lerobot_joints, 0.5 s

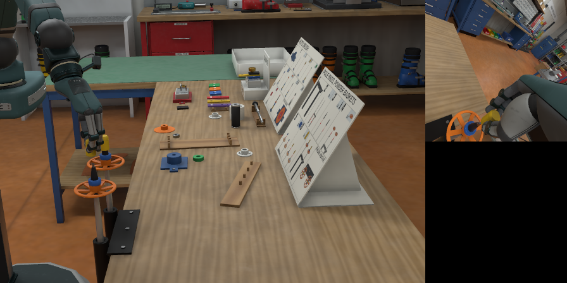R joints 59 36 85 22 0, 419 -562 245, 0 0 -100, 52 -85 0, 13, tips 15 30 125, 24 57 126, 6 59 125. Torso joints 618. Base. Camera 644 -1673 631, 2 94 -33, 100 -3 -2
{"j1.pos": 58.7, "j2.pos": 36.1, "j3.pos": 85.0, "j4.pos": 21.8, "j5.pos": -0.1, "grip.pos": 14, "thumb_x.pos": 15.2, "thumb_y.pos": 29.9, "thumb_z.pos": 124.5, "index_x.pos": 24.2, "index_y.pos": 57.2, "index_z.pos": 126.3, "middle_x.pos": 6.1, "middle_y.pos": 58.9, "middle_z.pos": 125.0, "t1.pos": 617.9, "forward.pos": 0.0, "left.pos": 0.0, "turn_left.pos": 0.0}

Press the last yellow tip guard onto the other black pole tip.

{"j1.pos": 59.2, "j2.pos": 37.0, "j3.pos": 86.5, "j4.pos": 18.6, "j5.pos": 7.6, "grip.pos": 0, "thumb_x.pos": 17.5, "thumb_y.pos": 42.0, "thumb_z.pos": 121.4, "index_x.pos": 22.2, "index_y.pos": 47.2, "index_z.pos": 122.3, "middle_x.pos": 5.9, "middle_y.pos": 55.5, "middle_z.pos": 124.0, "t1.pos": 617.8, "forward.pos": 0.0, "left.pos": 0.0, "turn_left.pos": 0.0}
